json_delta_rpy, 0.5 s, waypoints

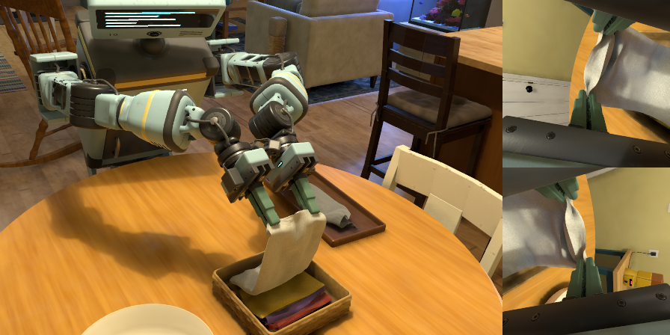R 834 -37 216, 83 8 -55, 54 14 83, 2. L 823 63 205, 84 -4 -54, -54 -15 -83, 3. Base. Camera 1450 -469 717, -75 47 -47, 51 86 5

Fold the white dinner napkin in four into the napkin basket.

{"right": {"position": {"x": 28.6, "y": 3.0, "z": -28.8}, "rotation": {"roll": 1.6, "pitch": -6.4, "yaw": 1.0}, "grip": 0.03}, "left": {"position": {"x": 27.2, "y": 2.6, "z": -28.3}, "rotation": {"roll": 1.6, "pitch": -6.7, "yaw": 1.3}, "grip": 0.03}, "base": {"forward": 0.0, "left": -0.1, "turn_left": 0.0}}
